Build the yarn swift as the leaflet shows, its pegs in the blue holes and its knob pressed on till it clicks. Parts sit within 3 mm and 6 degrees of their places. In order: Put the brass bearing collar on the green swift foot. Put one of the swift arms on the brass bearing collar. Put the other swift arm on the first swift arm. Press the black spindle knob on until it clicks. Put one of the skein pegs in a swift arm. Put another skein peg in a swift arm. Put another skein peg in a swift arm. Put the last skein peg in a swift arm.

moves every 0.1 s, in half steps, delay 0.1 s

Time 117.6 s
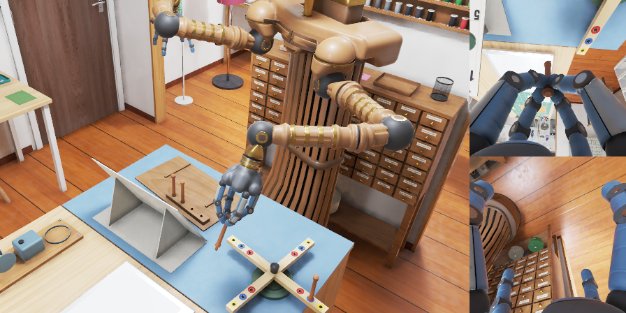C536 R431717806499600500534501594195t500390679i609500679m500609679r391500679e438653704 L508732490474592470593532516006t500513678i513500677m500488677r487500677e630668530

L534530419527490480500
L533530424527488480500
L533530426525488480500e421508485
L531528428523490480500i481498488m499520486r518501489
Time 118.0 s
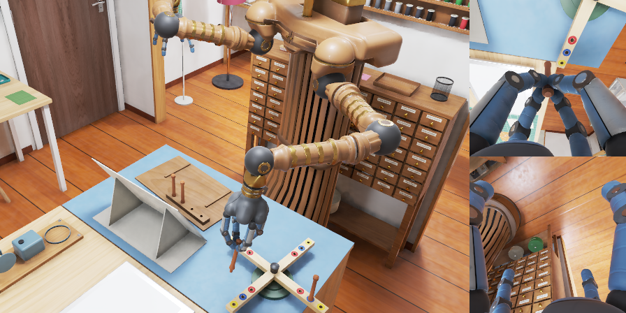C536 R431717806499600500534501594195t500390679i609500679m500609679r391500679e438653704 L516740473489599489595514529006t500513678i513500677m500488677r487500677e617670527

L526532440519492483500
L519540457513492485500
L510542477505494490500
L506538496500498496500
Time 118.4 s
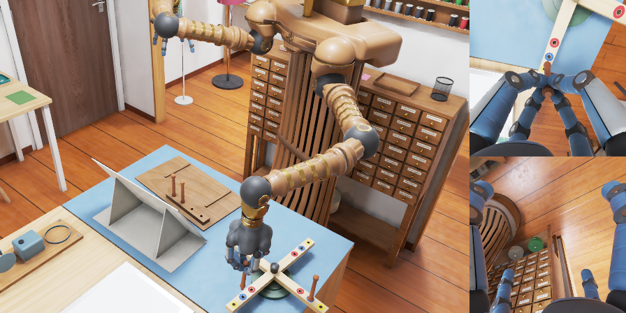C536 R431717806499600500534501594195t500390679i609500679m500609679r391500679e438653704 L520749462500600501594500534006t500513678i513500677m500488677r487500677e604675526

L502520504
hold
hold
hold
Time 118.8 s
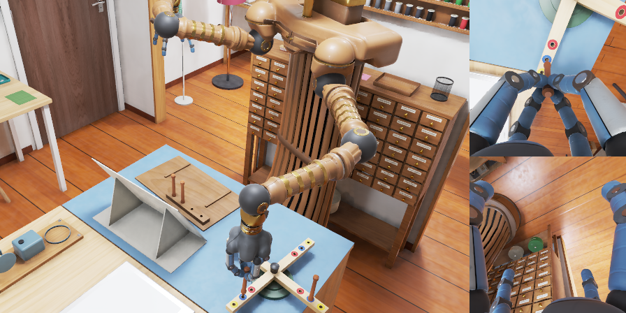C536 R432717806499600500534501594195t500390679i609500679m500609679r391500679e438653704 L521751462500600500594500534006t500513678i513500677m500488677r487500677e604677526

hold
L500498502
L500500504
L502504506
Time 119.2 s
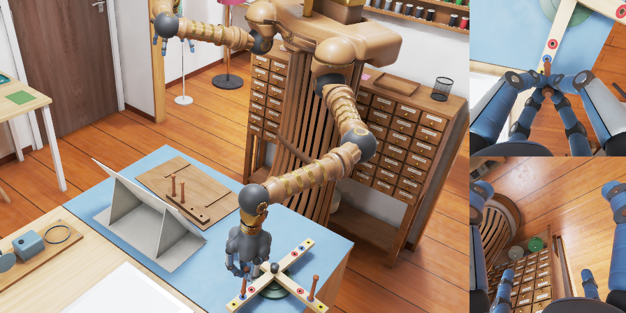C536 R431717806499600500534501594195t500390679i609500679m500609679r391500679e438653704 L520752462500600500594500534006t500513678i513500677m500488677r487500677e604677526

L504506506
L502508506e490502499
L500508506
L500504504
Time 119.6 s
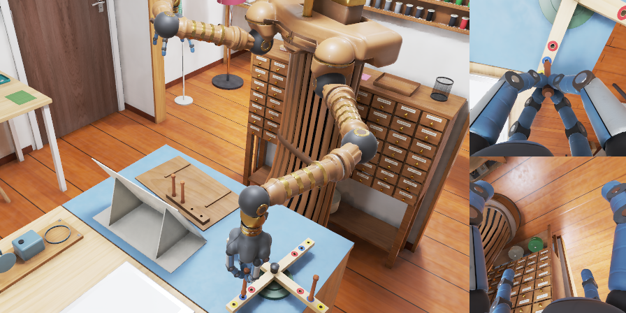C536 R431717806499600500534501594195t500390679i609500679m500609679r391500679e438653704 L521754463500600500594500534006t500513678i513500677m500488677r487500677e605677526

hold
L502498502
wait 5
L498496506
hold
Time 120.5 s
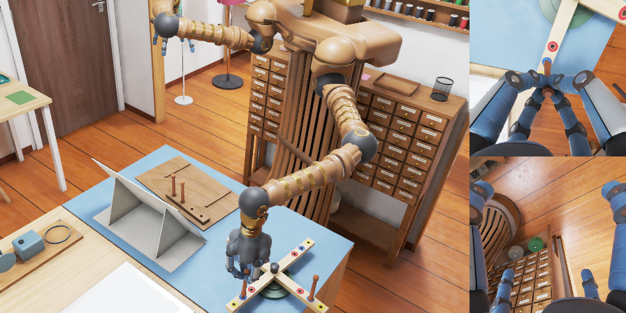C536 R431717806499600500534501594195t500390679i609500679m500609679r391500679e438653704 L521755463500600500594500534006t500513678i513500677m500488677r487500677e605678526

hold
hold
L502498504
L502500504
L502502502
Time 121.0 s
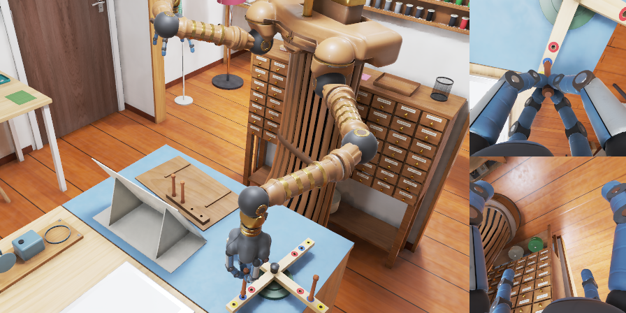C536 R431717806499600500534501594195t500390679i609500679m500609679r391500679e438653704 L521755463500600500594500534006t500513678i513500677m500488677r487500677e605678526

L502504500
L500504502
L500504504
L502506502
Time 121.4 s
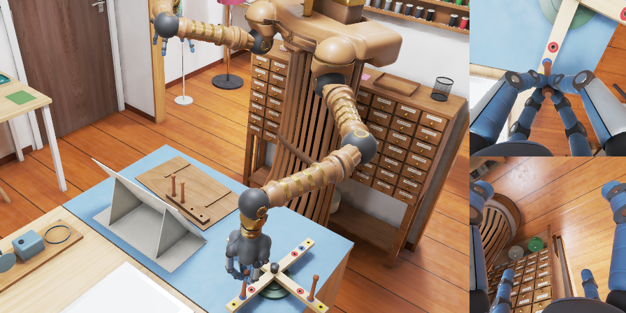C536 R431717806499600500534501594195t500390679i609500679m500609679r391500679e438653704 L521756463500600500594500534006t500513678i513500677m500488677r487500677e605679526

L504510502
L502510502
L502506502
hold
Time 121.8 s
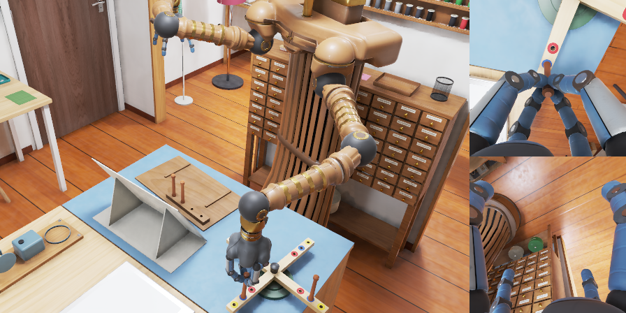C536 R431717806499600500534501594195t500390679i609500679m500609679r391500679e438653704 L521758463500600500594500534006t500513678i513500677m500488677r487500677e605680526

hold
L500498504
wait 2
Lt500493495i490499494m500512493r510500494
Lt500499500i499500500m500501500r501500500
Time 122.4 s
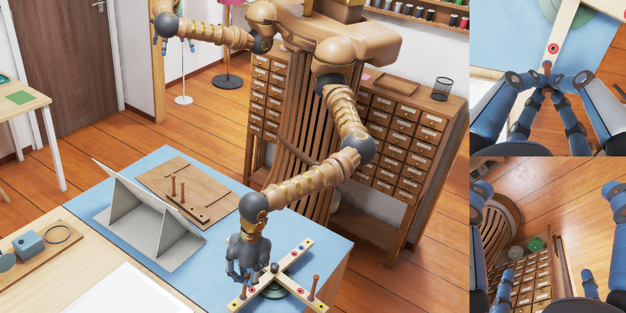C536 R431717806499600500534501594195t500390679i609500679m500609679r391500679e438653704 L521759463500600500594500534006t500513678i513500677m500487677r487500677e605680526

Lt500501500i501500500m500499500r499500500
Lt500501500i501500500m500499500r499500500
Lt500502499i502500499m500498499r498500499
Lt500502499i502500499m500498499r498500499
Lt500509500i509500500m500491500r491500500
